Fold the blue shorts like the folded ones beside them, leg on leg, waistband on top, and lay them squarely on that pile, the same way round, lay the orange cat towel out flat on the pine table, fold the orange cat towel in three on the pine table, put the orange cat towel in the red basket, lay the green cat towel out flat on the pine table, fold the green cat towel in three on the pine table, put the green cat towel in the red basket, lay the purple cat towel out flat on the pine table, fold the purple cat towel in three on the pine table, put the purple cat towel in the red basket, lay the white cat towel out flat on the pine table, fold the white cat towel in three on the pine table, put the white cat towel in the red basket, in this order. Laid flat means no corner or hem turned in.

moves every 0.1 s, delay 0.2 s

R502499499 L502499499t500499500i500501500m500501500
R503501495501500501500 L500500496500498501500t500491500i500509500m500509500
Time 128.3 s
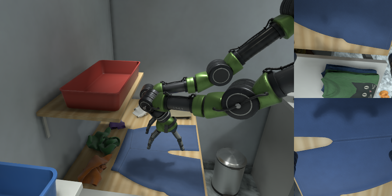C526 R519660472500600500401500514126t500425646i512574647m488574647e583574463 L522649428500600500599500487126t500575645i512426647m488426647e574569384

R505505489501501502500 L498502492500495502500t500488500i500512500m500512500
R510511481502501504500 L495505486500490503500t500489500i500511500m500511500
R515516473503502507500 L493507480500485505500t500489500i500511500m500511500
R521519467504502508500 L493508476500481506500t500489500i500511500m500511500
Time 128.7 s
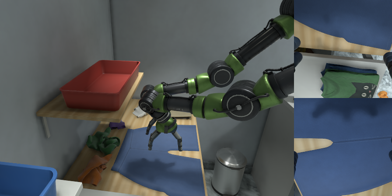C526 R520662469498600501401498515126t500425646i512574647m488574647e585577461 L521650426498600500600502492110t500564646i512437647m488437647e575570382

R525518465504503509500 L494507474501480506500t500489500i500511500m500511500
R528515465504503509500 L495506474501480506500t500489500i500511500m500511500
R531512467503503509500 L496505473501480506500t500489500i500511500m500511500
R534509468502503509500 L497504473501479505500t500489500i500511500m500511500
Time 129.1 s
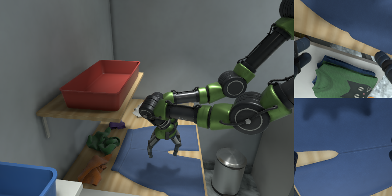C526 R526668460490599505402489517126t500425646i512574647m488574647e596585457 L518653419493600499599507511088t500553646i512448647m488448647e578576376

R536506470502503509500 L499503473501479505500t500489500i500511500m500511500
R538502472501503508500 L501502474501479504500t500489500i500512500m500512500
R539499475501503508500 L503501473501479504500t500499500i500501500m500501500
R540495477500503508500 L505499473502479503500t500489498i500509499m500509499
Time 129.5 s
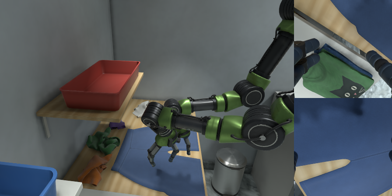C526 R537671449479597509404478520126t500425646i512574647m488574647e615595452 L517654410487599498593513535062t500540646i512461647m488461647e584584369

R541493479500503507500 L507498473502479503500t500495500i500504500m500504500
R542490481500503507500 L509497474502480503500t500489498i500509499m500509499
R542487483499503507500 L511496474502479502500t500478494i500518496m500518496
R542484486499503507500 L513494475503479502500t500501500i500501500m500501500
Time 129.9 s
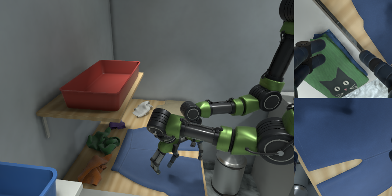C526 R551669441471595510408470523126t500425646i512574647m488574647e633600452 L518654401485599496580515558046t500531645i512468647m488468647e592590361

R541482488498503506500 L514492476503479501500i500496501m500496501
R541480490498503506500 L516491477504480501500
R540478491498503505500 L517490477504480501500
R539477493498503505500 L518489478504479501500
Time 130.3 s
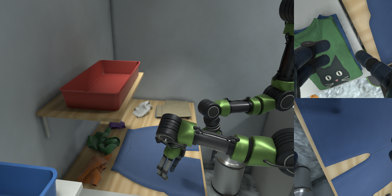C526 R566663436463592510412462527126t500425646i512574647m488574647e655601455 L523652391484599495561514578041t500530645i512471646m488471646e604596354

R538475494497502505500 L520487478505479500500
R538474495497502505500 L521486480505479500500
R537472496497502504500 L523484481506480499500
R534473497497503504500 L523484483506481499500
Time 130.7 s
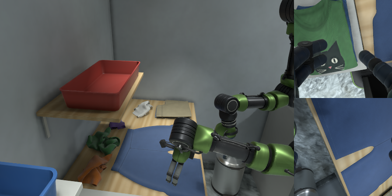C526 R578656434459591509415458531126t500425646i512574647m488574647e667599459 L529648385484599497543510590044t500531645i512470647m488470647e612598350

R531474498 L522484485505483499500
R525478499498502503500 L518486488504486499500
R519483500 L514489492503489499500
R512489500499501502500 L510492495502493500500
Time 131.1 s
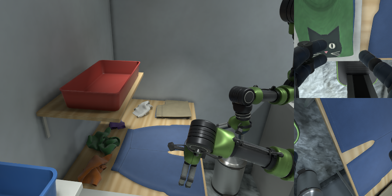C526 R589646433455589507417456535126t500425646i512574647m488574647e679595465 L536643379486599500522503597044t500531645i512470647m488470647e623600346

L506496497501496500500
hold
hold
hold
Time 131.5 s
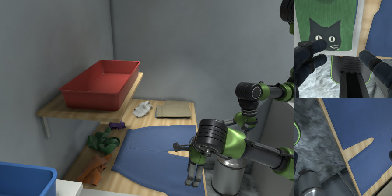C526 R593643433453588507419454536126t500425646i512574647m488574647e684592468 L539640378486599502514500599044t500531645i512470647m488470647e628601345

hold
hold
R502500500
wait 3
R498500493499502501500t500505500i500495500m500495500 L502501491500499500500
R495502485497505503500t500512500i500488500m500488500 L502503481500497500500
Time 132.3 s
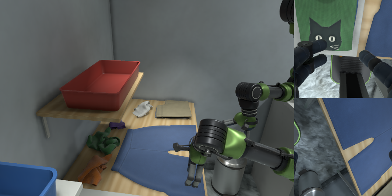C526 R593643433453588507419454536126t500425646i512574647m488574647e684592469 L539640378486599501514500599044t500531645i512470647m488470647e628601345

R491503474495508504500 L503506467500495500500
R490505465493510505500t500511499i500489499m500489499 L503507457499493499500
R492505458492511505500t500511500i500489500m500489500 L506509450499492499500
R496505455491512505500t500511500i500489500m500489500 L507509448499491499500
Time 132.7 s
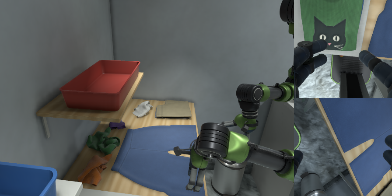C526 R591644429452587507422453541111t500435646i512563647m488563647e682593470 L540641373486599501511500599044t500531645i512470647m488470647e630601345

R499504453490512503500t500512500i500488500m500488500 L511509449499491499500
R503505454489511502500t500511500i500489500m500489500 L514509450499491499500
R507505454488511500500t500511500i500488500m500488500 L517509451499491499500
R511505455487510499500t500512500i500488500m500488500 L520509451499490499500
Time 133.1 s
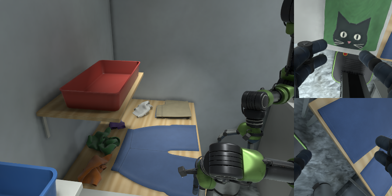C526 R589645415448585506431454556086t500448646i512551647m488551647e674595474 L542645355488599500501501600044t500531645i512470647m488470647e634601344

R515504455487510498500t500512500i500488500m500488500 L522509452499490499500
R517503456488509497500t500503500i500498500m500498500 L525509454499490499500
R520503458488508496500t500509498i500493499m500493499 L528509456499490499500
R521503459488507495500t500504500i500496500m500496500 L530509457500490498500
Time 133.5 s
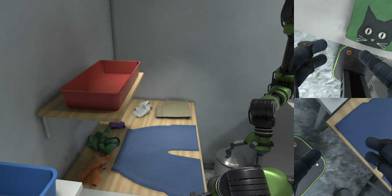C526 R592647399449586501439463570058t500462646i512537647m488537647e667596475 L548648338489599498490501599044t500531645i512470647m488470647e638601346

R524503460488507493500t500509498i500493499m500493499 L533509459500490498500
R526503462488507493500t500521494i500483496m500483496 L535508462500489499500
R525502466489506493500t500505499i500496499m500496499 L535507467500490499500
R524501471491505493500t500495502i500503501m500503501 L533506472501490499500
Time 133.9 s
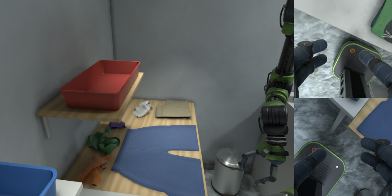C526 R599648384454588494445476580046t500469645i512531646m488531646e661598474 L558651323490600497478501598044t500531645i512470647m488470647e642600350

R520501477493504494500 L527505479501492499500
R515500483495503496500t500492502 L521504486500494500500
R509500490 L512502492
R504500496498500499500
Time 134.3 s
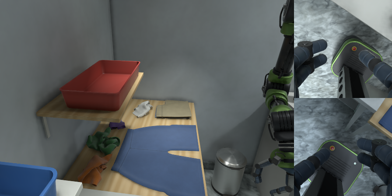C526 R607649373460591487449490585040t500471645i512529646m488529646e657598473 L569653313491600498467499594044t500531645i512470647m488470647e644600354

hold
hold
hold
hold
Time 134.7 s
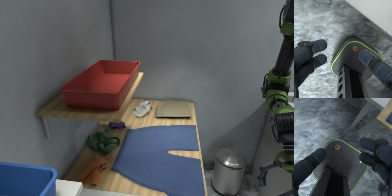C526 R609649371462591485450493586045t500468645i512530646m488530646e657598473 L572654311491600497464500593044t500531645i512470647m488470647e645599356

hold
hold
R500499501
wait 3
B500499500
B502493500
B505482500
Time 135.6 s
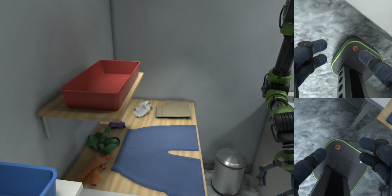C526 R609649371462591485450493586045t500468645i512530646m488530646e657598473 L572654311491600497464500593044t500531645i512470647m488470647e645599356

B508468500
B510456500
B513447500
B515442500
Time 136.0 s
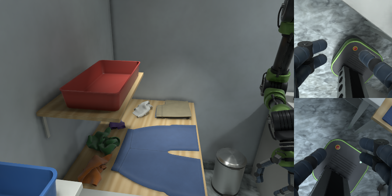C526 R608649380462591486450492586045t500468645i512530646m488530646e656598487 L571655320491600498464499593044t500531645i512470647m488470647e644599369

B515440500
B514441500
B513445500
B512452500
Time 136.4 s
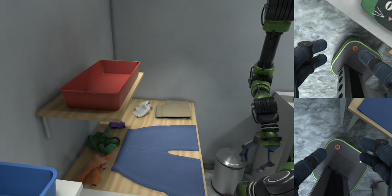C526 R606649404462591485450493586045t500468645i512530646m488530646e654598506 L568654344491600497464500593044t500531645i512470647m488470647e642599389

B509462500
L501500498501500500500 B506474500
B503487500
L501501495 B503496495
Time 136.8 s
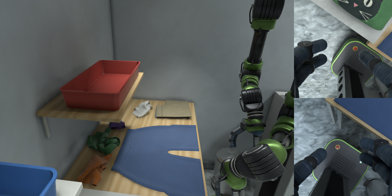C526 R603649426462591485449494586045t500468645i512530646m488530646e651598527 L566654366491600496464500593044t500531645i512470647m488470647e639599410

B507499484
B513496469
B518493455
B522490443
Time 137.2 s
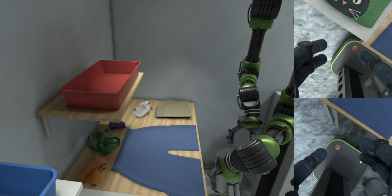C526 R602649430461591486451493587045t500468645i512530646m488530646e651598531 L563654370491600498466499594044t500531645i512470647m488470647e636599414

B526488435
B528487429
B529488427
B528488428
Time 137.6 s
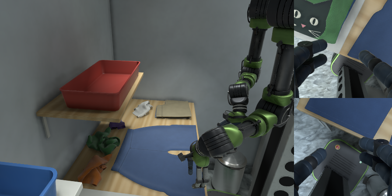C526 R588649447460591493469493595045t500468645i512530646m488530646e657598538 L539654396491600499485499599044t500531645i512470647m488470647e618599426

B526489433
B522490441
B518492452
B514494465
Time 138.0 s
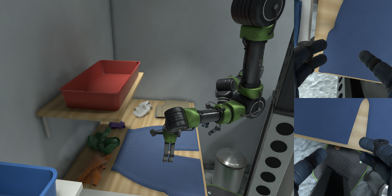C526 R578649465459591501487493599045t500468645i512530646m488530646e662598541 L520654424491600501503499600044t500531645i512470647m488470647e605599438

B509497479
hold
hold
hold
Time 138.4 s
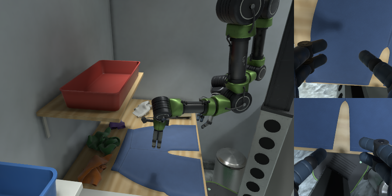C526 R574649478459591505498493600045t500468645i512530646m488530646e666598543 L512654444491600502515500599044t500531645i512470647m488470647e598599447

hold
hold
hold
R500501501 L500501501
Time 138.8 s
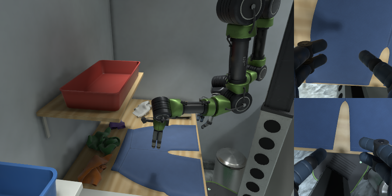C526 R575649477459591506498493600045t500468645i512530646m488530646e666598543 L513654443491600502514499599044t500531645i512470647m488470647e598599447

R501505500e500505500 L501505500e500505500
R501512499e500513500 L501512499e500513500
R501520499e500521500 L501520499e500521500
R501528500e500525500 L501527500e500525500
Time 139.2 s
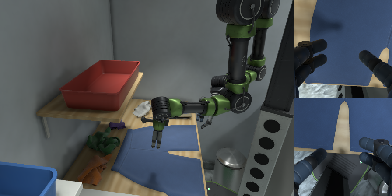C526 R574650478459591505498493600045t500468645i512530646m488530646e666600543 L513655443491600502514499599044t500531645i512470647m488470647e598601447

R501531500e500526500 L501531500e500526500
R501529500e500526500 L501529500e500526500
R500528500e500526500 L500528500e500526500
R500526500e500526500 L501526500e500526500
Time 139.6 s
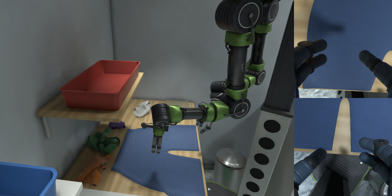C526 R574658477460591506498493600045t500468645i512530646m488530646e666606543 L513663443491600502514499599044t500531645i512470647m488470647e598607447

R501526500e500526500 L501526500e500526500
R501526500e500526500 L501525500e500526500
R501525500e500526500 L501525500e500526500
R501525500e500526500 L501525500e500526500
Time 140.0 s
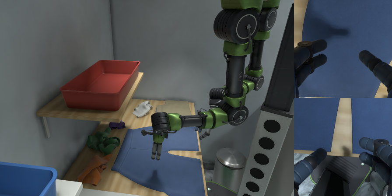C526 R574668477459591505498493600045t500468645i512530646m488530646e666615543 L513673443491600502514499599044t500531645i512470647m488470647e598616447

R501524500e500526500 L500525500e500526500
R501522500e500526500 L500521500e500526500
R501515500e500523500 L500515500e500523500
R500508500
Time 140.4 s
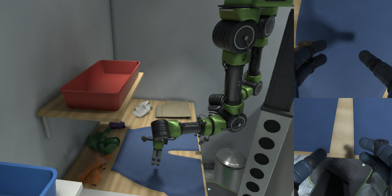C526 R574676477459591505498493600045t500468645i512530646m488530646e666624543 L513682443491600502514499599044t500531645i512470647m488470647e598625447

hold
L501500500
hold
R501500500
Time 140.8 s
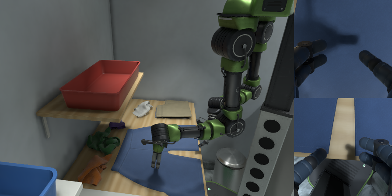C526 R574680477459591505498493600045t500468645i512530646m488530646e666630543 L512685443491600502514499599044t500531645i512470647m488470647e598631447

hold
L500500500
R501500498 L494501501
R502501496 L484503502
R502502491500501500500 L470506503501500499500
R501503487 L458508504501500498500
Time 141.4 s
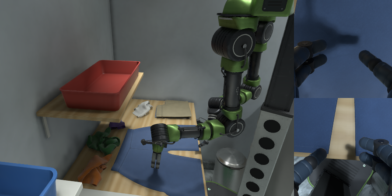C526 R574680477459591505498493600045t500468645i512530646m488530646e666630543 L512686443491600502515499599044t500531645i512470647m488470647e598631447

R500504482499502500500 L450509505501500498500
R499504478 L447508506501500498500
R499505475499502500500 L446507506502500498500
R498505472 L446506507502500498500
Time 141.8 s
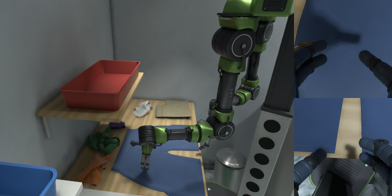C526 R575681473460591506500493600045t500468645i512530646m488530646e664630543 L497689445494600503514498599044t500531645i512470647m488470647e585632443

R498506470499502498500 L446505507
R496505467499502498500 L447504507501500499500
R495506461500502497500 L449503506502500499500
R493507455500502496500 L453503506502500498500
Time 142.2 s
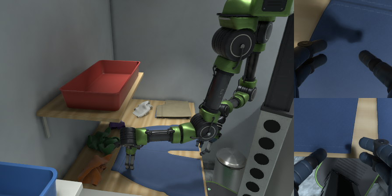C526 R573684462461592506502494600045t500468645i512530646m488530646e656632538 L476691447497600505514496599044t500531645i512470647m488470647e560630439

R492508450500503496500 L465503505
R492508448500503496500 L477503503501500499500
R492509447500503496500 L488502502
R492509447499503496500 L493502501
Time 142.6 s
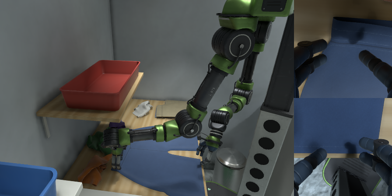C526 R571686448465593508505493600045t500468645i512530646m488530646e648632529 L463693449499600507514494599044t500531645i512470647m488470647e547625438

R491509447499503494500 L496503501500500500500
R490510447499503492500 L496504501
R488512448499502488500 L496505501
R487513451498501484500 L497505501500500499500
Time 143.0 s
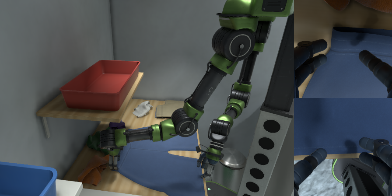C526 R568690427472596509508493599045t500468645i512530646m488530646e634629510 L460694449500600507514493599044t500531645i512470647m488470647e542623438

R487512457498501483500 L498505501
R489511464497501483500 L498503501
R492508473498501486500 L500502501
R494506482498501489500 L501501500
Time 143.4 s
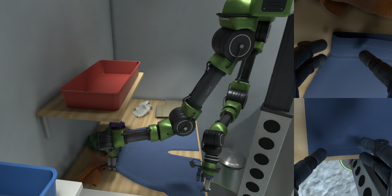C526 R564695413488599509508492599045t500468645i512530646m488530646e624622496 L459696449501600507514493599044t500531645i512470647m488470647e540622438

R497503490
R499501495
hold
hold
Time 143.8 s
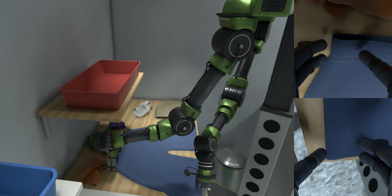C526 R562697406501600507509493599045t500468645i512530646m488530646e614613485 L458697449501600507514493599044t500531645i512470647m488470647e539622438

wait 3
L501499501
R502499501
L502498501
hold
hold
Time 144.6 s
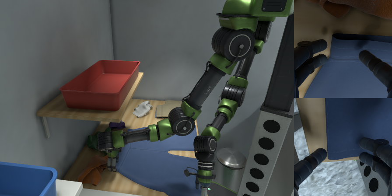C526 R562697406501600507509493599045t500468645i512530646m488530646e613612485 L459697449501600507514493599044t500531645i512470647m488470647e539622438

L501499500
hold
hold
R501504499 L501503500
R501509499 L501507501
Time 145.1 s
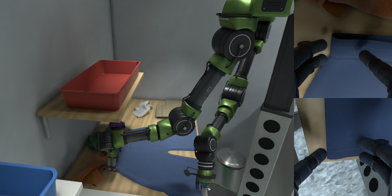C526 R562697406501600507509493599045t500468645i512530646m488530646e614613485 L459697449501600507514493599044t500531645i512470647m488470647e539622438

R501511498 L501510500
R501511498 L501510500
R501507498 L501507500
R502506500500500500500 L502504500
